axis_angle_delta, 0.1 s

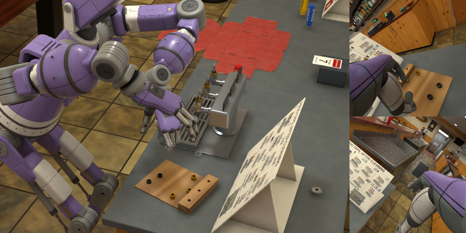R 523 -453 423, 12 7 -99, 98 12 12, 96, tips 15 -12 123, 21 106 124, 4 106 125, -13 107 122. L 418 -122 107, 7 -9 -99, -62 78 -12, 13, tips 17 -27 107, 17 -67 108, 6 -43 74, -10 -40 66. Base. Camera 828 -1510 1212, -22 80 -56, 96 29 4

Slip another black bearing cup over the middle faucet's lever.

right position: 0.0 0.0 0.1
left position: -0.5 -1.9 -4.7; rotation: 0.00 0.00 -1.00 6.0; gripper: 1.3; thumb: 0.0 -0.1 0.0; index: 0.0 0.0 0.0; middle: 0.0 0.0 0.0; ring: 0.0 0.0 0.0
